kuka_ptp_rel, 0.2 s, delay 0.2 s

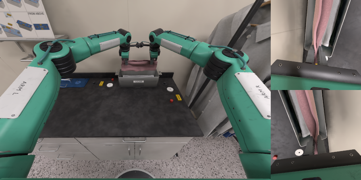R joints 103 14 -97 51 90 -80 -53, 836 -128 220, 32 0 -95, 95 0 32, 9. L joints 106 7 -106 47 100 -76 -52, 831 71 218, 32 0 -95, -95 1 -32, 9. Torso joints 588. Base. Head 0 41. Camera 142 0 536, 75 0 -66, 0 -100 0

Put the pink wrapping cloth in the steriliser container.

R: PTP_REL {A1 -1.25, A2 -1.17, A3 -0.12, A4 -2.35, A5 -1.02, A6 1.57, A7 -1.03}
R: GRIP(5.4)
L: PTP_REL {A1 -1.50, A2 -1.25, A3 -0.24, A4 -2.62, A5 -1.09, A6 1.34, A7 -0.64}
L: GRIP(5.3)
